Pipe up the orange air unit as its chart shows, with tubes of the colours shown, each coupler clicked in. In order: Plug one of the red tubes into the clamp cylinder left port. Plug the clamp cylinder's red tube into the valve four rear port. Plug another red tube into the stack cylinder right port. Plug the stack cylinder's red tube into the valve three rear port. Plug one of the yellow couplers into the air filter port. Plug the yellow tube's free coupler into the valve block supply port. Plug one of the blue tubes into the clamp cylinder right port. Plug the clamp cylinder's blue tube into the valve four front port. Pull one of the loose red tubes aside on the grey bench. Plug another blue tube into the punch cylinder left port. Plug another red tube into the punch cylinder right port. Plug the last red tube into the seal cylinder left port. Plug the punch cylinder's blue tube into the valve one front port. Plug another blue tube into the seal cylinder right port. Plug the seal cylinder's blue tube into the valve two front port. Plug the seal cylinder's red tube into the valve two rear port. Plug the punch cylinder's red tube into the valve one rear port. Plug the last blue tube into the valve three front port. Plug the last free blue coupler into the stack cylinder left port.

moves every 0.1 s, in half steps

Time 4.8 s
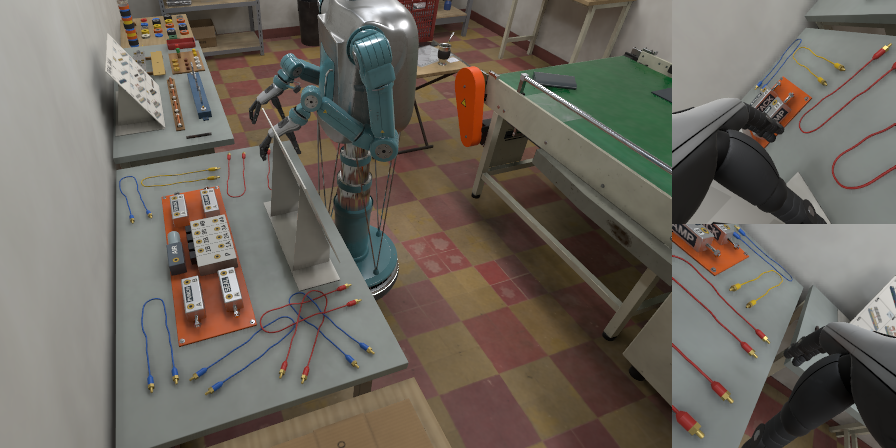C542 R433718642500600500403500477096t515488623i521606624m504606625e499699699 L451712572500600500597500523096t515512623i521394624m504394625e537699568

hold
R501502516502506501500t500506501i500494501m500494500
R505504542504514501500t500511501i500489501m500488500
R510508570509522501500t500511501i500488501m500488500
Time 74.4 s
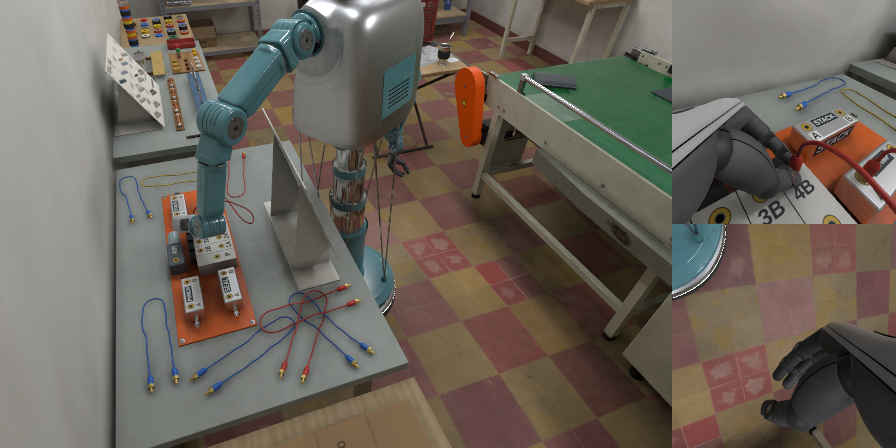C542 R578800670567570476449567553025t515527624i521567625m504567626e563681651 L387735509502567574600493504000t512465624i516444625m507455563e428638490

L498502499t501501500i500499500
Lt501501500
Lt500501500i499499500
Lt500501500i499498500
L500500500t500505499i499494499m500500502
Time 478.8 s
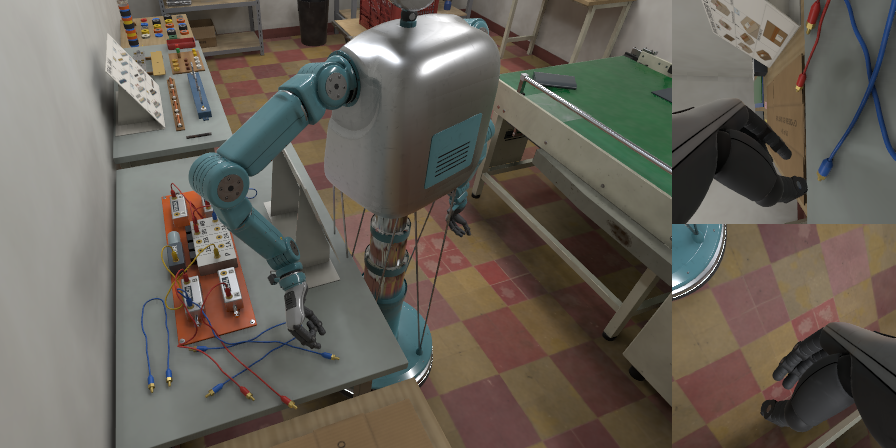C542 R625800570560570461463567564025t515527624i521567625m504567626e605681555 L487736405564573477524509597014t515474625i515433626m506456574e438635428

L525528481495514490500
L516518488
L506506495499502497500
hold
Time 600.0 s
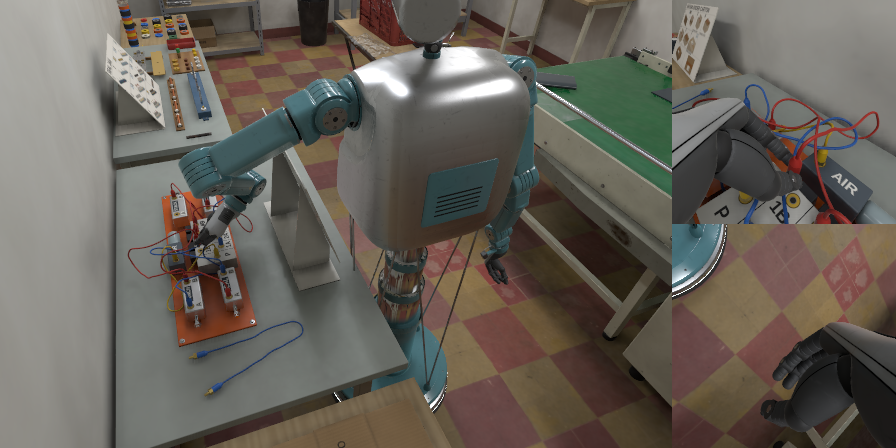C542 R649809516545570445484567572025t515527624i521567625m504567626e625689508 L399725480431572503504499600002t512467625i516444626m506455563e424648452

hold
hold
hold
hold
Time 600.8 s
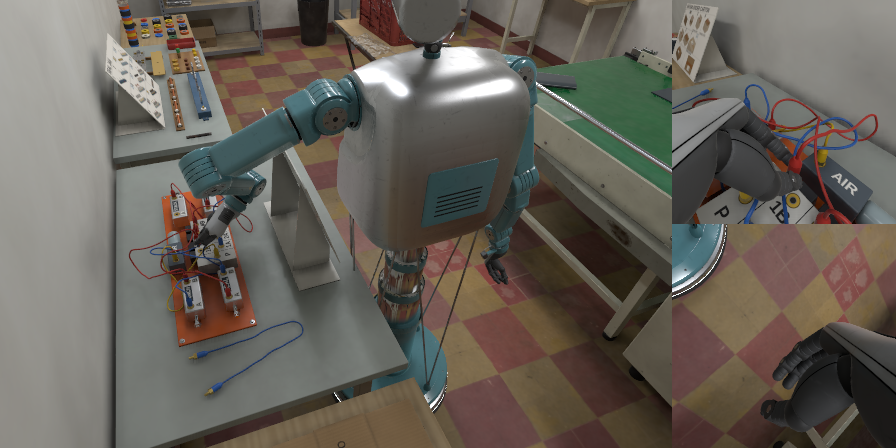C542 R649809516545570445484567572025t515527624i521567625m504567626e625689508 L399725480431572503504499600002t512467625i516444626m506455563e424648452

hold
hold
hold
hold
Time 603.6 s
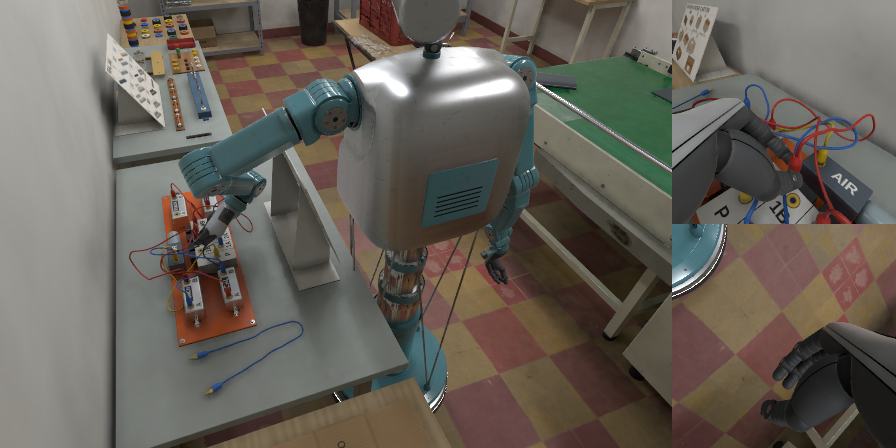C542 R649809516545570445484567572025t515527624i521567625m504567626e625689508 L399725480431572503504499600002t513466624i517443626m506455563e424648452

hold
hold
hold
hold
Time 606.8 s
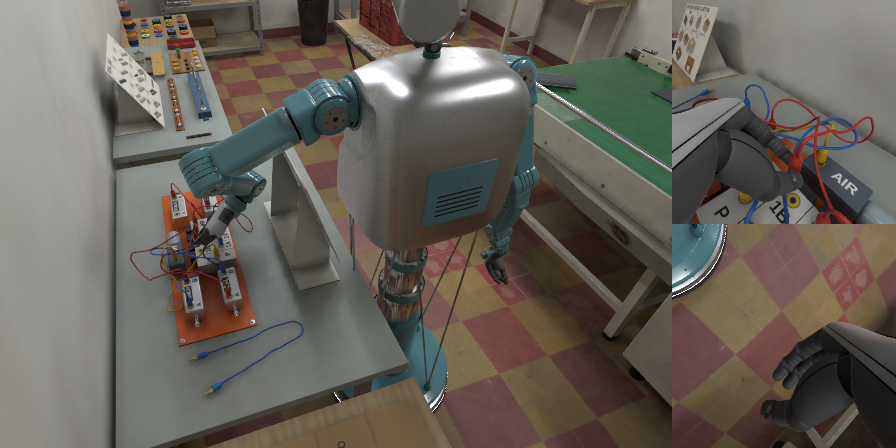C542 R649809516545570445484567572025t515527624i521567625m504567626e625689508 L399725480431572503504499600003t513467624i517443626m506455563e424648452

hold
hold
hold
hold
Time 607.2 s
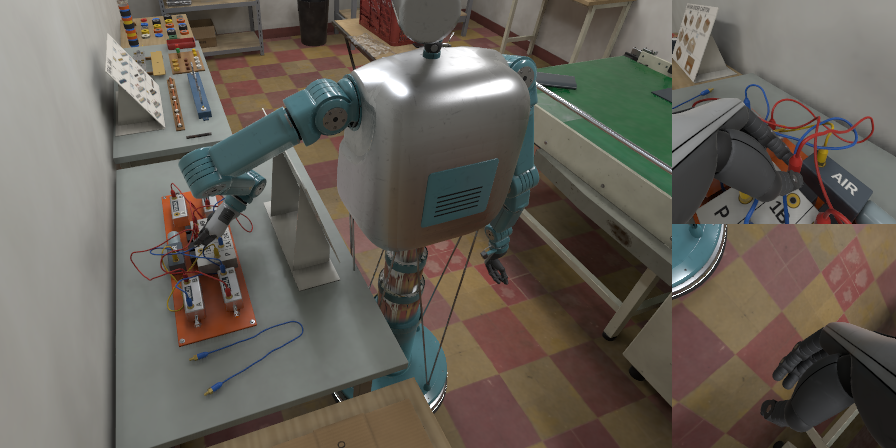C542 R649809516545570445484567572025t515527624i521567625m504567626e625689508 L399725480431572503504499600003t513467624i517443626m506455563e424648452

hold
hold
hold
hold
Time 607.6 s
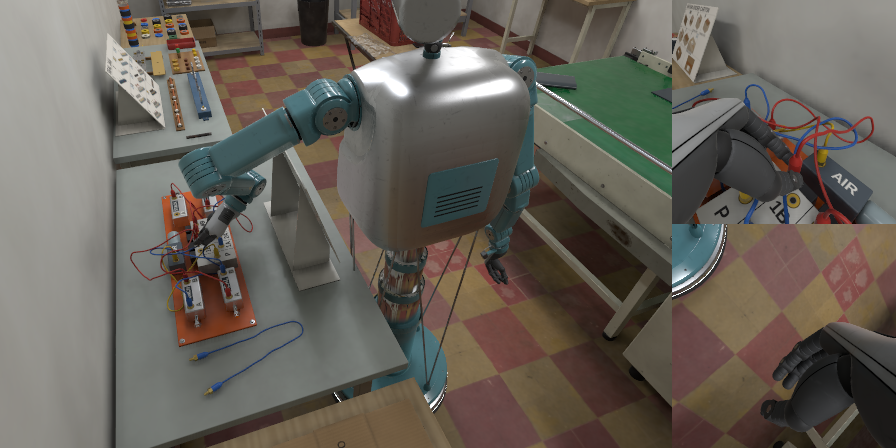C542 R649809516545570445484567572025t515527624i521567625m504567626e625689508 L399725480431572503504499600003t513467624i517443626m506455563e424648452

hold
hold
hold
hold
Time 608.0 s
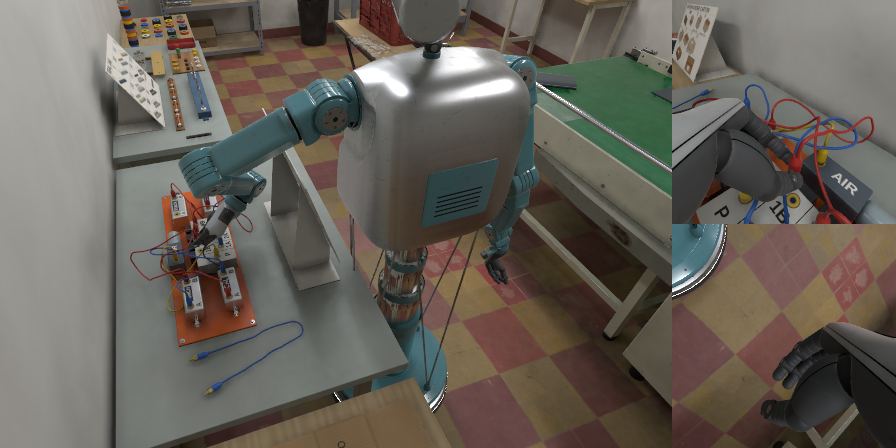C542 R649809516545570445484567572025t515527624i521567625m504567626e625689508 L399725480431572503504499600003t513467624i517443626m506455563e424648452

hold
L498500502
L490500504
L480500508502500502500t502490497
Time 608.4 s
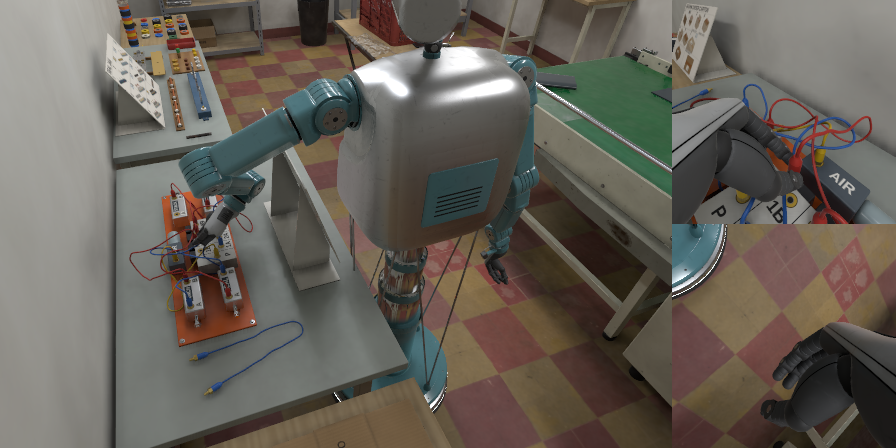C542 R649809516545570445484567572025t515527624i521567625m504567626e625689508 L398725480431572503504499600002t513467624i517443626m506455563e424648453

L478502508506500506500
L484506508510500508500m500500499
L492516504506500506500
L496522500502500504500
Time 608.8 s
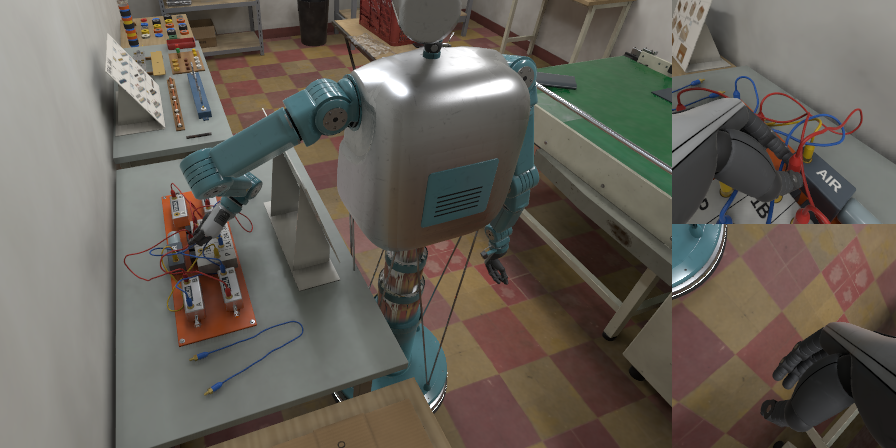C542 R649809516545570445484567572025t515527624i521567625m504567626e625689508 L395727482428569506504495600002t513467624i517443626m506455563e424649453

L500520500
L502516500t503491498i501511496
L510508500
L516502502
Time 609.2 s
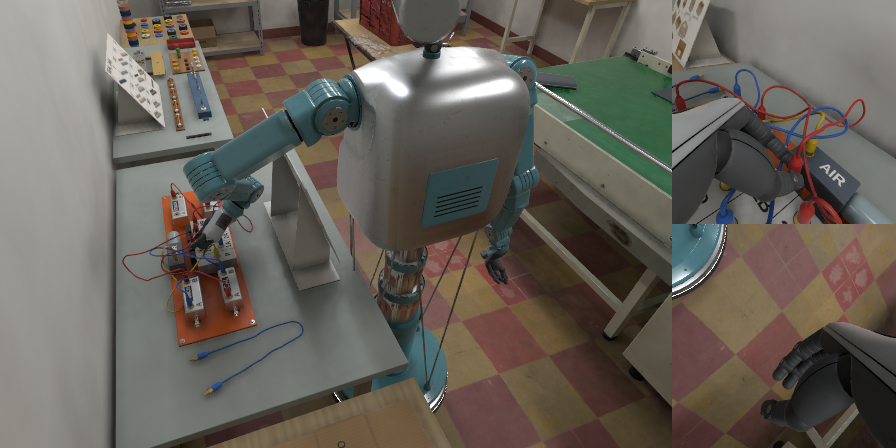C542 R649809516545570445484567572025t515527624i521567625m504567626e625689508 L396730482427568506504495600003t514468625i516444626m506455563e425651454

L522500502
L522500502
hold
hold
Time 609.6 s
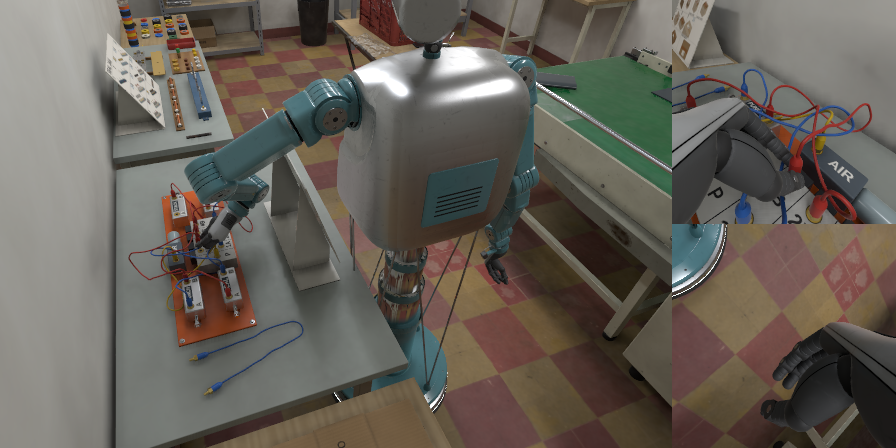C542 R649809516545570445484567572025t515527624i521567625m504567626e625689508 L399730482427568506504495600003t514468625i516444626m506455563e426652454

hold
hold
hold
hold
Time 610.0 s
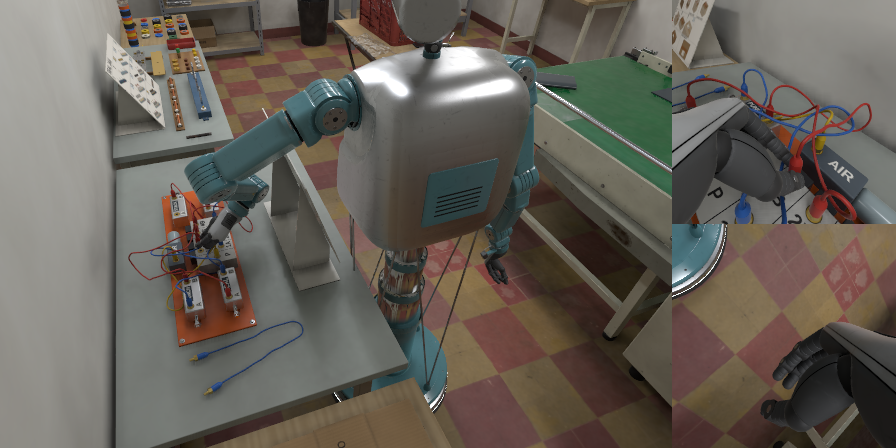C542 R649809516545570445484567572025t515527624i521567625m504567626e625689508 L399730482427568506504495600003t514468625i516444626m506455563e426652454

hold
L502500500
hold
hold
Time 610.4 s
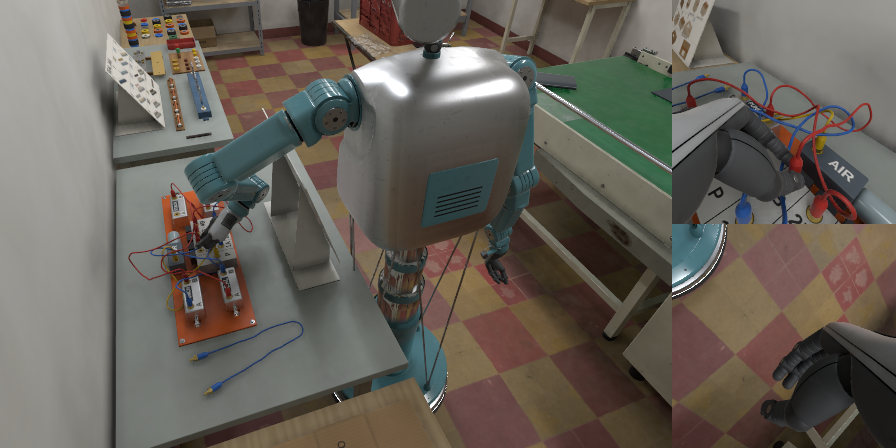C542 R649809516545570445484567572025t515527624i521567625m504567626e625689508 L399730482427568506504495600003t514468625i516444626m506455563e426652454

hold
hold
hold
hold
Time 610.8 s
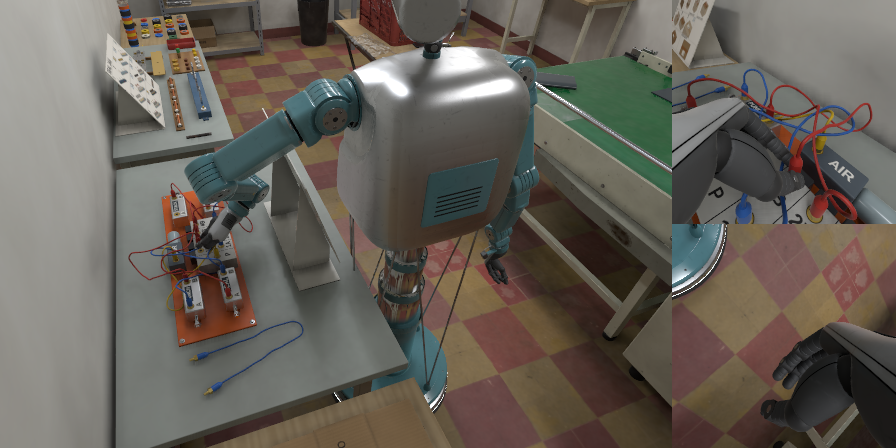C542 R649809516545570445484567572025t515527624i521567625m504567626e625689508 L399730482427568506504495600003t514468625i516444626m506455563e426652454

hold
hold
hold
hold
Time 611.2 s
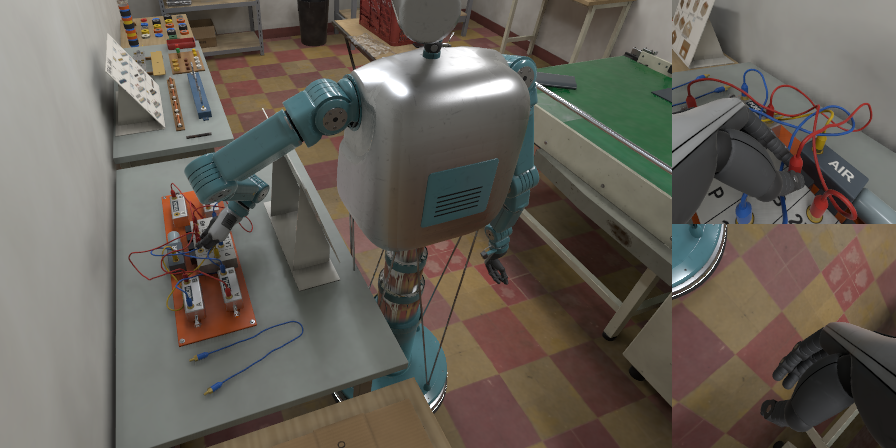C542 R649809516545570445484567572025t515527624i521567625m504567626e625689508 L399730482427568506504495600003t514468625i516444626m506455563e426652454

hold
hold
hold
hold
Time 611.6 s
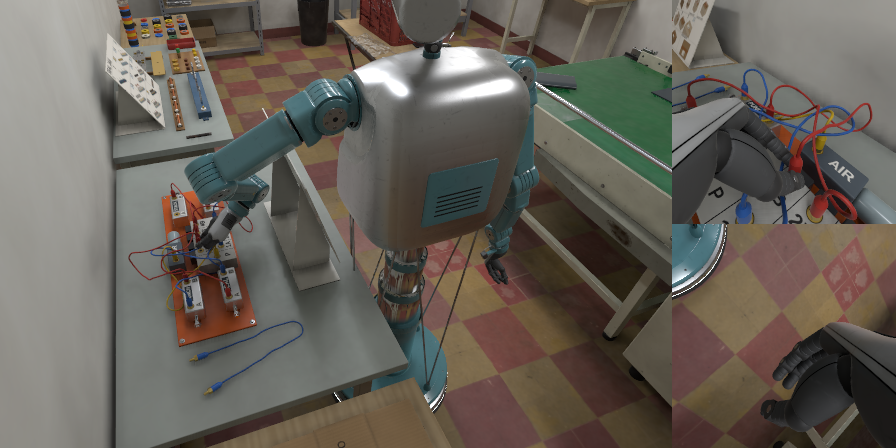C542 R649809516545570445484567572025t515527624i521567625m504567626e625689508 L399730482427568506504495600003t514468625i516444626m506455563e426652454

hold
hold
hold
hold
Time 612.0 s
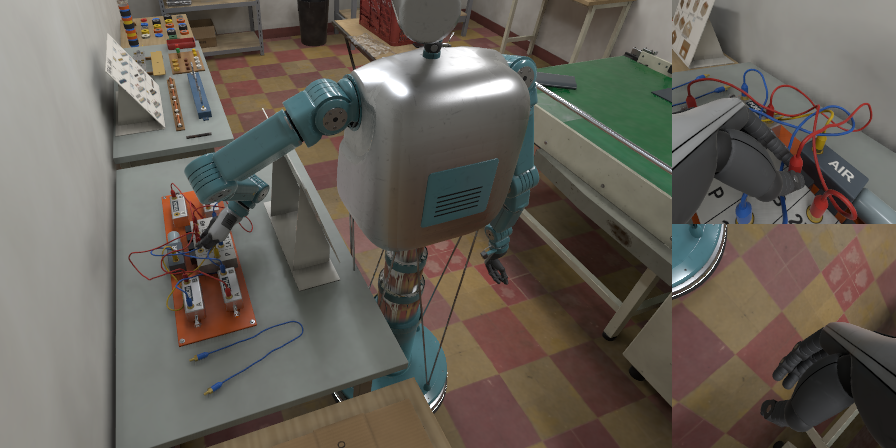C542 R649809516545570445484567572025t515527624i521567625m504567626e625689508 L399730482427568506504495600003t514468625i516444626m506455563e426652454

hold
hold
hold
hold
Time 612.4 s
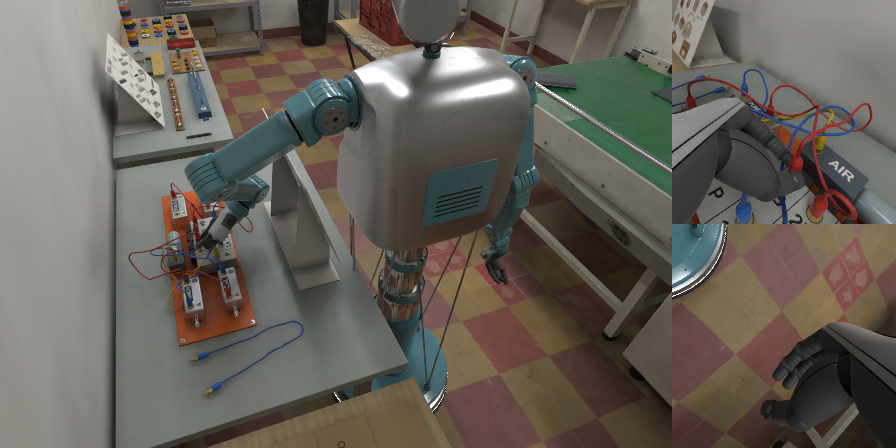C542 R649809516545570445484567572025t515527624i521567625m504567626e625689508 L399730482427568506504495600003t514468625i516444626m506455563e426652454

hold
hold
hold
hold
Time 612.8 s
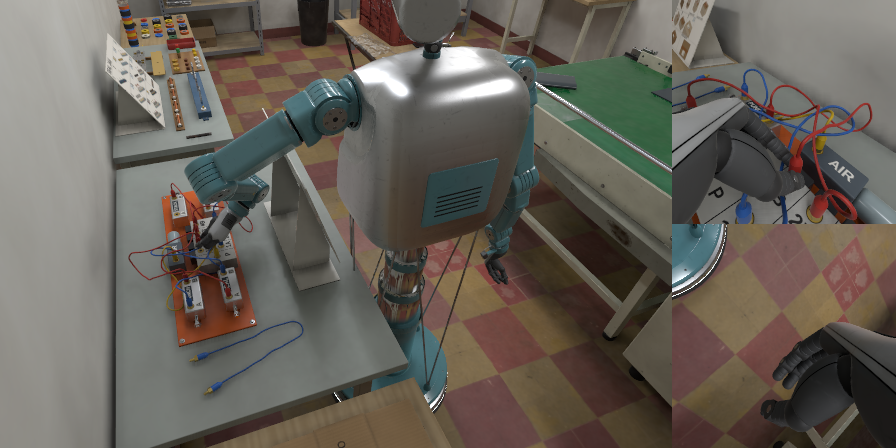C542 R649809516545570445484567572025t515527624i521567625m504567626e625689508 L399730482427568506504495600003t514468625i516444626m506455563e426652454

hold
hold
hold
hold
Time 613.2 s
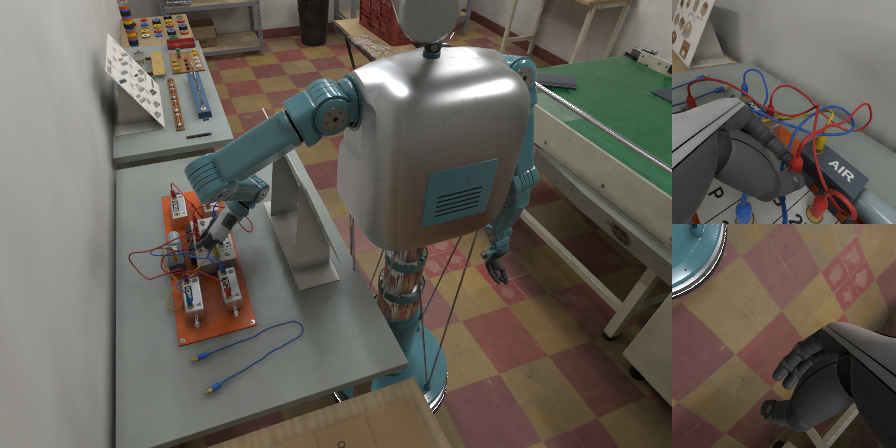C542 R649809516545570445484567572025t515527624i521567625m504567626e625689508 L399730482427568506504495600003t514468625i516444626m506455563e426652454

hold
hold
hold
hold
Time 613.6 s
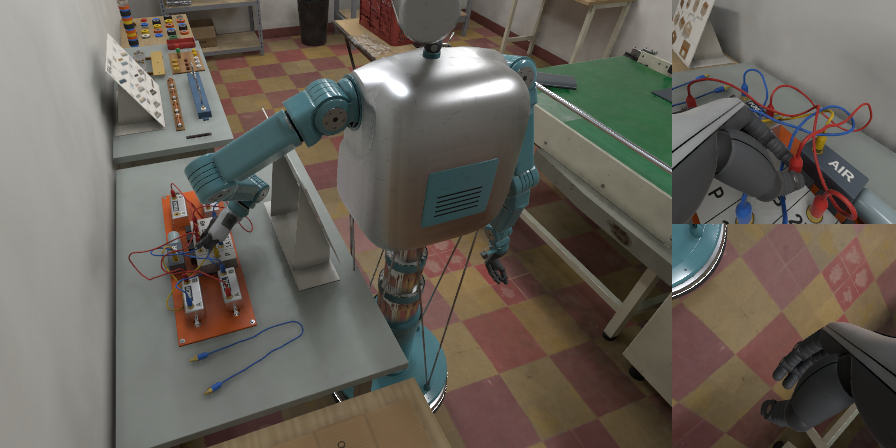C542 R649809516545570445484567572025t515527624i521567625m504567626e625689508 L399730482427568506504495600003t514468625i516444626m506455563e426652454

hold
hold
hold
hold
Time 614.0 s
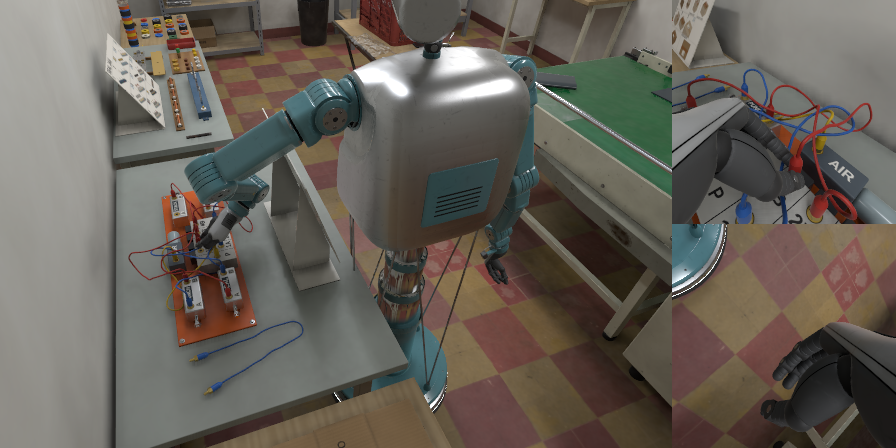C542 R649809516545570445484567572025t515527624i521567625m504567626e625689508 L399730482427568506504495600003t514468625i516444626m506455563e426652454

hold
hold
hold
hold
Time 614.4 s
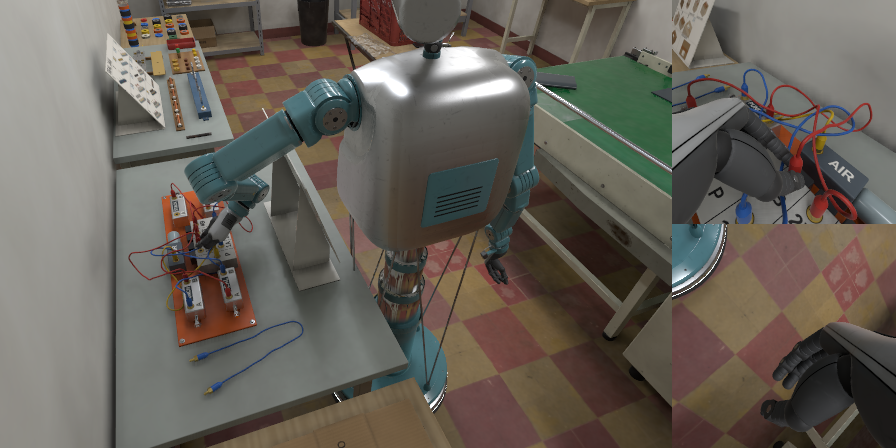C542 R649809516545570445484567572025t515527624i521567625m504567626e625689508 L399730482427568506504495600003t514468625i516444626m506455563e426652454

hold
hold
hold
hold
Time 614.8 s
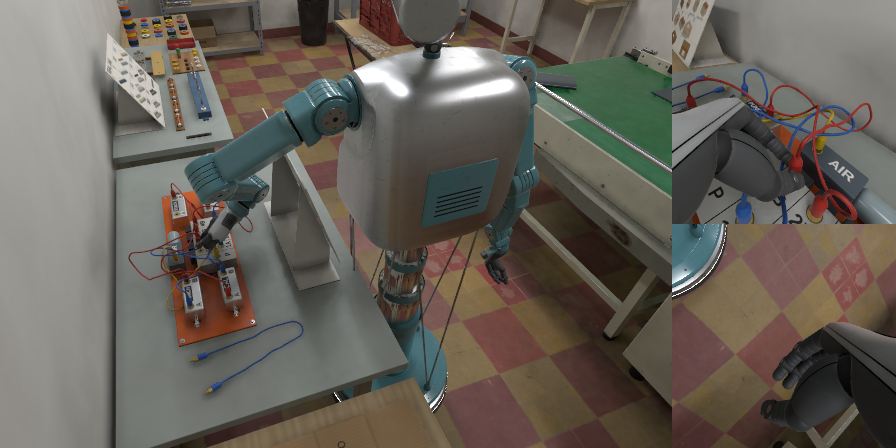C542 R649809516545570445484567572025t515527624i521567625m504567626e625689508 L399730482427568506504495600003t514468625i516444626m506455563e426652454

hold
hold
hold
hold
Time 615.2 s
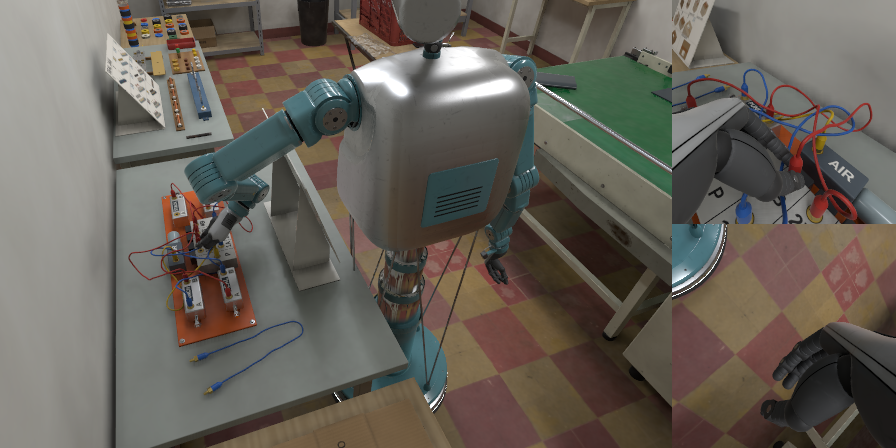C542 R649809516545570445484567572025t515527624i521567625m504567626e625689508 L399730482427568506504495600003t514468625i516444626m506455563e426652454

hold
hold
hold
hold
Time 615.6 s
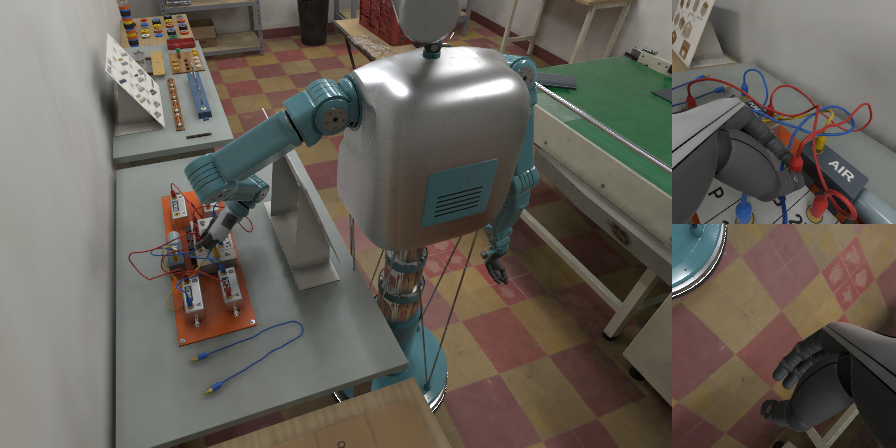C542 R649809516545570445484567572025t515527624i521567625m504567626e625689508 L399730482427568506504495600003t514468625i516444626m506455563e426652454

hold
hold
hold
hold
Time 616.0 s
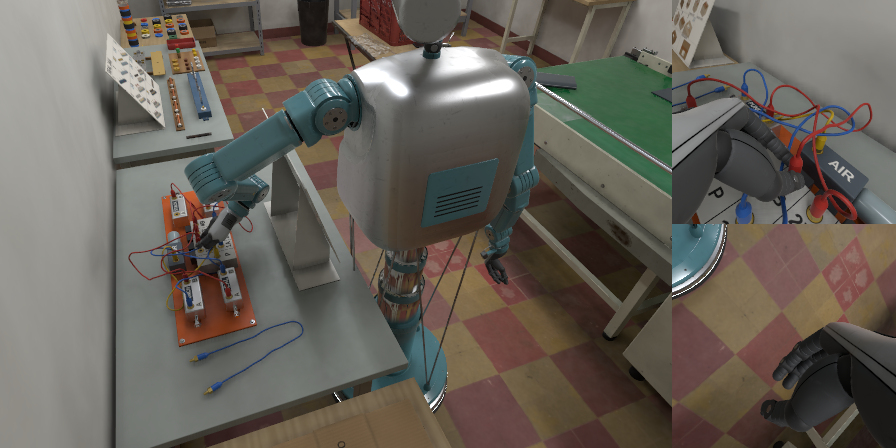C542 R649809516545570445484567572025t515527624i521567625m504567626e625689508 L399730482427568506504495600003t514468625i516444626m506455563e426652454

hold
hold
hold
hold
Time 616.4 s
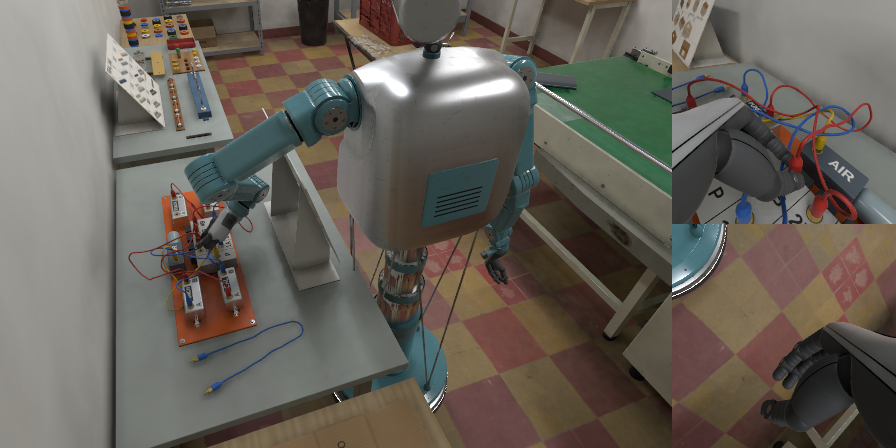C542 R649809516545570445484567572025t515527624i521567625m504567626e625689508 L399730482427568506504495600003t514468625i516444626m506455563e426652454

hold
hold
hold
hold
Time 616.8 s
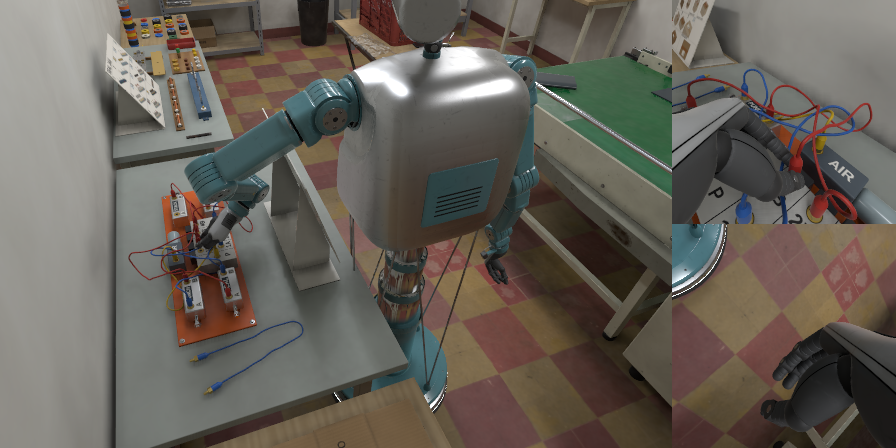C542 R649809516545570445484567572025t515527624i521567625m504567626e625689508 L399730482427568506504495600003t514468625i516444626m506455563e426652454

hold
hold
hold
L500500500496500500500e496498508
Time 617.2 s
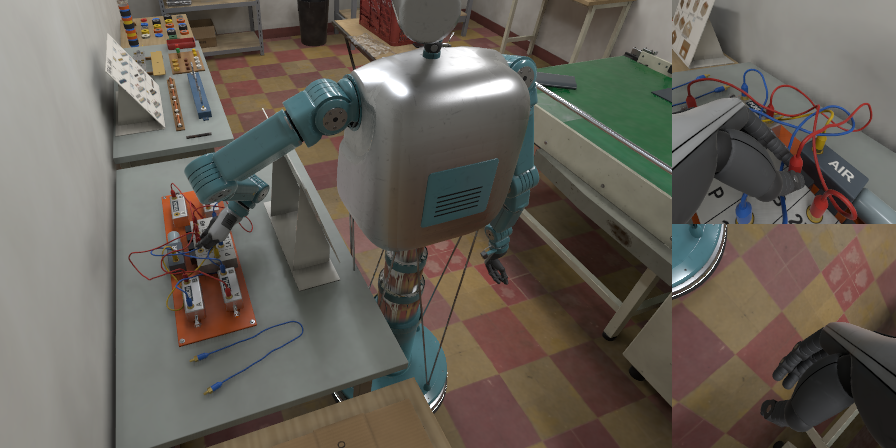C542 R649809516545570445484567572025t515527624i521567625m504567626e625689508 L399730482427568506504495600003t514468625i516444626m506455563e426652454

L500500500492500500500e496500514
L500500502492500500500t502489497i502511497e498502514
L502500502494500500500i502510497e500504510
L502500500496500500500e500502506
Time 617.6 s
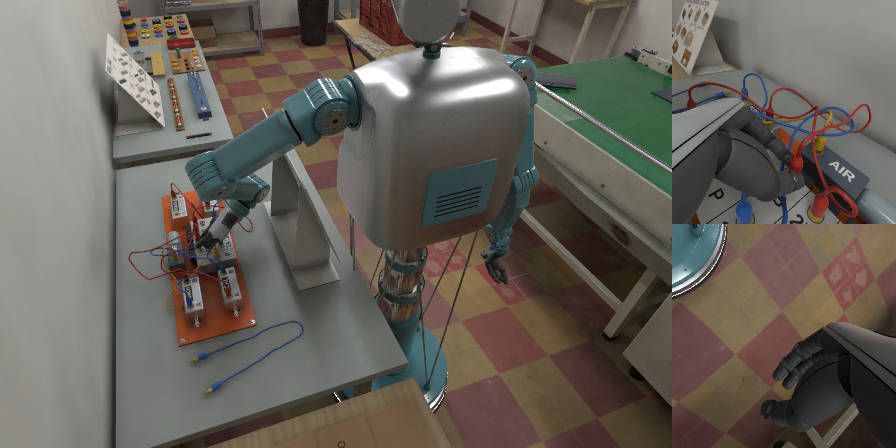C542 R649809516545570445484567572025t515527624i521567625m504567626e625689508 L399730482427569503504500600003t514468625i517444626m506455563e425653456

hold
hold
hold
hold
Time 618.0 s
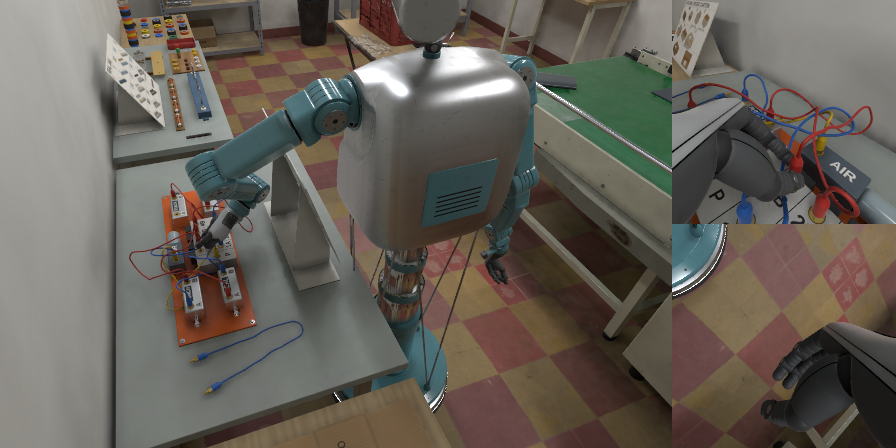C542 R649809516545570445484567572025t515527624i521567625m504567626e625689508 L399730482427569502504501600003t514468625i517445626m506455563e425653456

hold
hold
hold
hold
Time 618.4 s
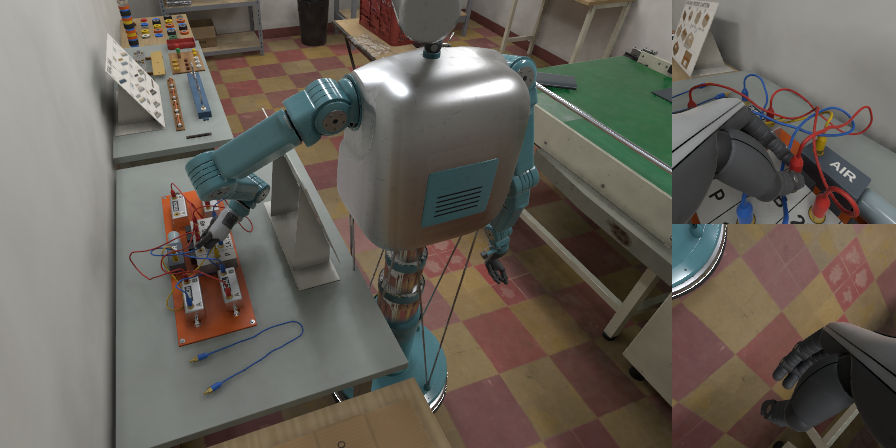C542 R649809516545570445484567572025t515527624i521567625m504567626e625689508 L399730482427569503504501600003t514468625i517445626m506455563e425653456

hold
hold
hold
hold
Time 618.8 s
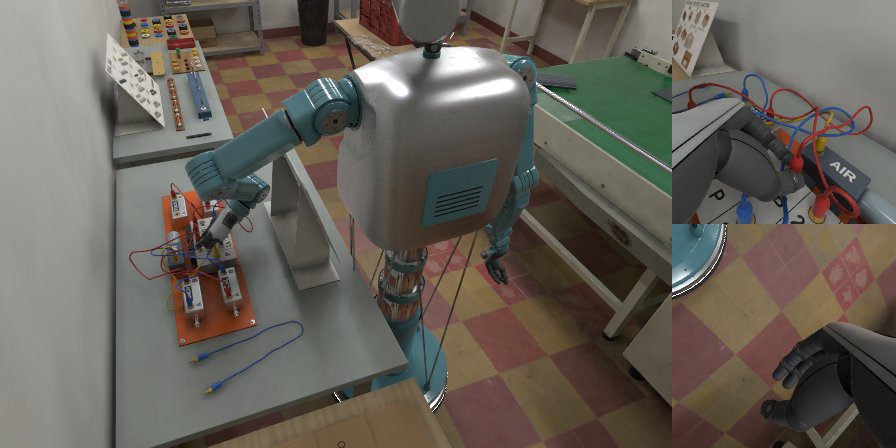C542 R649809516545570445484567572025t515527624i521567625m504567626e625689508 L399730482427569503504501600003t514468625i517445626m506455563e425653456

hold
hold
L500502500
L502504500
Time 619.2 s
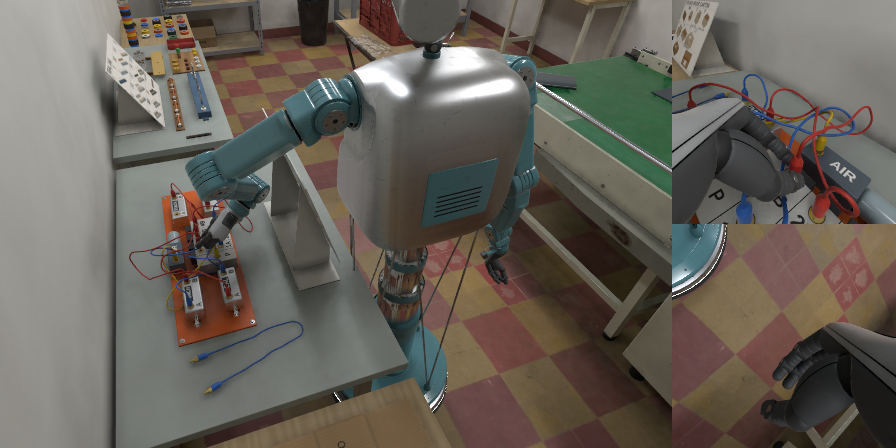C542 R649809516545570445484567572025t515527624i521567625m504567626e625689508 L399730482427569502504501600003t514468625i517445626m506455563e425653456

L502508500502500498500e496498508
L500510500e496498510
L498508500t502488497i501512496e498502508
L500510500t502486496i501514495
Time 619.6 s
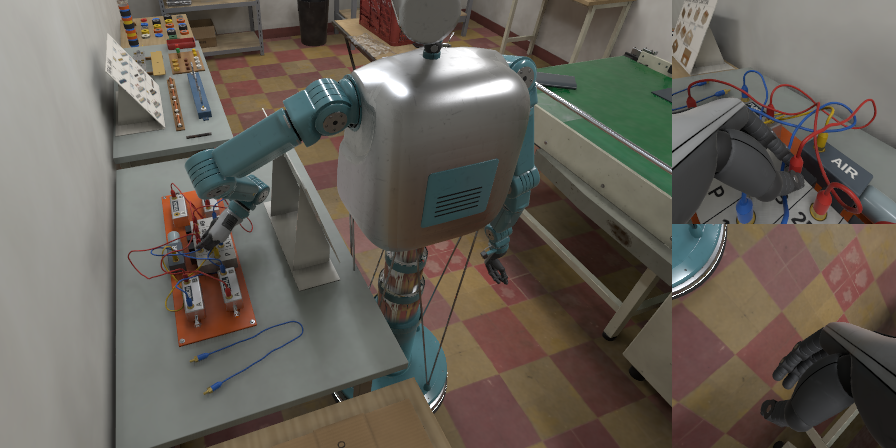C542 R649809516545570445484567572025t515527624i521567625m504567626e625689508 L399732482428569503504500600003t514468625i516445626m506455562e425652458

L502510500t502484495i502516494
L502510502t503482494i503517493
L500512502t503480494i503519493
L500512502t503480493i504519492
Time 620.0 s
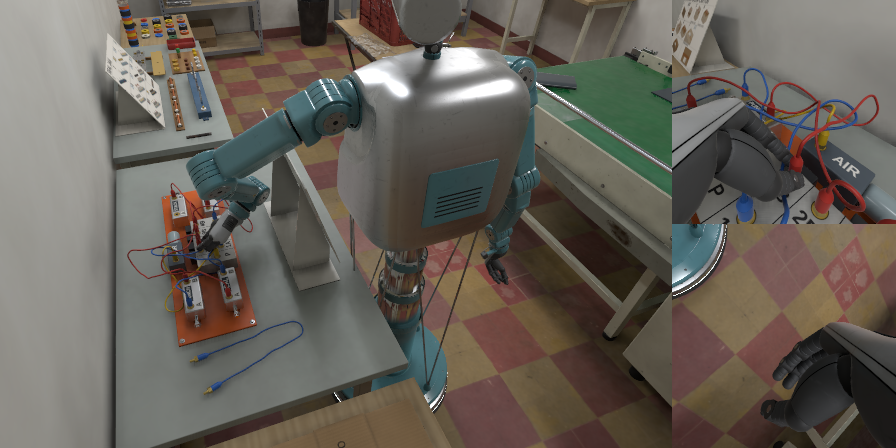C542 R649809516545570445484567572025t515527624i521567625m504567626e625689507 L400733482428569503504500600002t514467625i516445626m506455562e425653458

hold
L500508502t503479493
hold
hold
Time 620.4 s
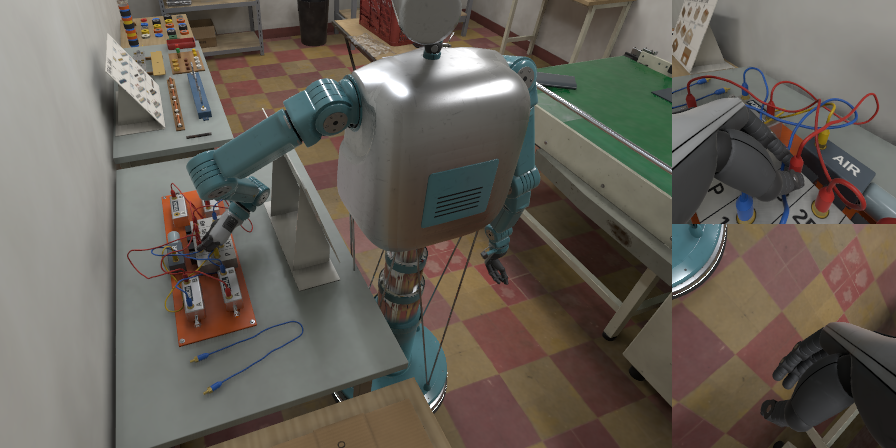C542 R649809516545570445484567572025t515527624i521567625m504567626e625689507 L400733482428569503504500600002t514468625i516445626m506455562e425654458

hold
hold
hold
hold
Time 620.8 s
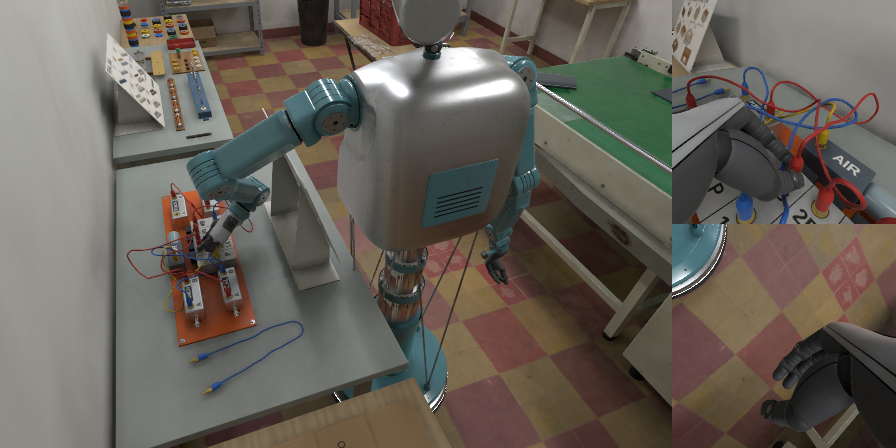C542 R649809516545570445484567572025t515527624i521567625m504567626e625689507 L399733482428569503504500600002t514468625i516445626m506455562e425654458

hold
hold
hold
hold
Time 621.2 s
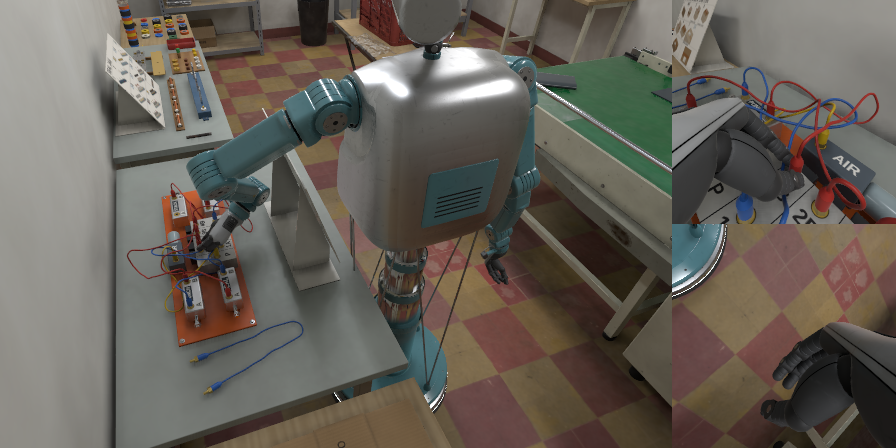C542 R649809516545570445484567572025t515527624i521567625m504567626e625689507 L399733482428569503504500600002t514468625i516445626m506455562e425654458

hold
hold
hold
hold
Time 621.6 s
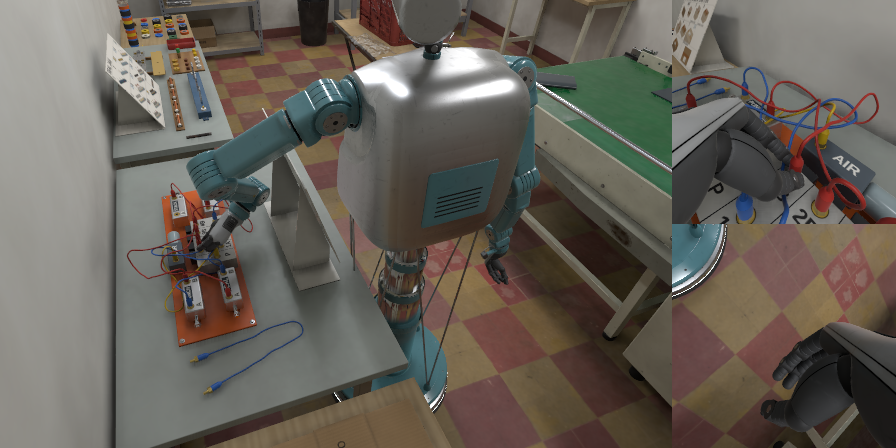C542 R649809516545570445484567572025t515527624i521567625m504567626e625689507 L399733482428569503504500600002t514468625i516445626m506455562e425654458

Lt503482494i503517493m500500501
L502504502t502491497i501506497m500501505
Lt501502499i499493499m500501509
L500502500t501506500i498489500m500501510
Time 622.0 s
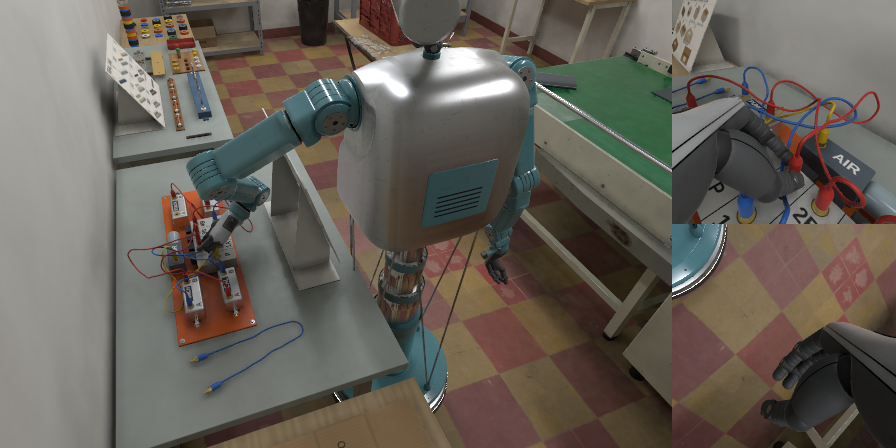C542 R649809516545570445484567572025t515527624i521567625m504567626e625689507 L400733482428570503504500600004t514468624i517442625m506456569e425654458

Lt501507500i498488499m500500508
L500500500i498489500m500500505
L498502502t500505500m500500504
L496506502i499495500
